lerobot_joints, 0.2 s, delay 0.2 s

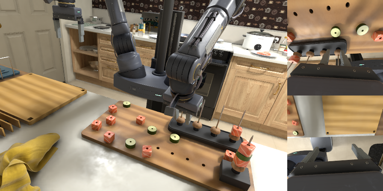R joints -18 -7 -23 103 -23 83 -2, 331 -339 261, 0 0 -100, 0 -100 0, 110. L joints -8 42 -4 85 -20 81 0, 449 212 82, -39 11 -91, -27 -96 0, 34. Torso joints 522. Base. Camera 976 228 421, -85 -26 -46, -34 94 9
{"right_j1.pos": -18.0, "right_j2.pos": -7.2, "right_j3.pos": -22.5, "right_j4.pos": 102.6, "right_j5.pos": -23.0, "right_j6.pos": 83.1, "right_j7.pos": -1.8, "right_grip.pos": 100, "left_j1.pos": -7.5, "left_j2.pos": 42.0, "left_j3.pos": -4.5, "left_j4.pos": 84.8, "left_j5.pos": -20.4, "left_j6.pos": 80.6, "left_j7.pos": 0.2, "left_grip.pos": 30, "t1.pos": 521.6, "forward.pos": 0.0, "left.pos": 0.0, "turn_left.pos": 0.0}

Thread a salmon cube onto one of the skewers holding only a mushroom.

{"right_j1.pos": -18.0, "right_j2.pos": -7.3, "right_j3.pos": -22.5, "right_j4.pos": 102.6, "right_j5.pos": -23.0, "right_j6.pos": 83.1, "right_j7.pos": -1.8, "right_grip.pos": 100, "left_j1.pos": -5.6, "left_j2.pos": 41.8, "left_j3.pos": -3.4, "left_j4.pos": 84.0, "left_j5.pos": -28.7, "left_j6.pos": 80.0, "left_j7.pos": -15.3, "left_grip.pos": 30, "t1.pos": 521.5, "forward.pos": 0.0, "left.pos": 0.0, "turn_left.pos": 0.0}
